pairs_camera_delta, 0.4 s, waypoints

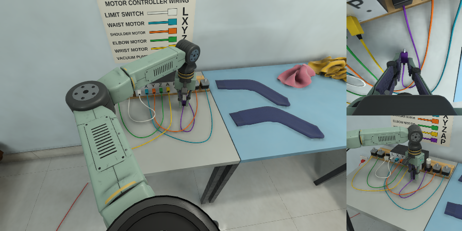R 50 -61 773, 0 66 75, 99 9 -8, 15. Camera 587, 0 -66 -75

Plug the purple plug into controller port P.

position x=-28 y=-42 z=+16 rotation rx=+0.2 ry=-9.2 rz=-10.1 grip=-15
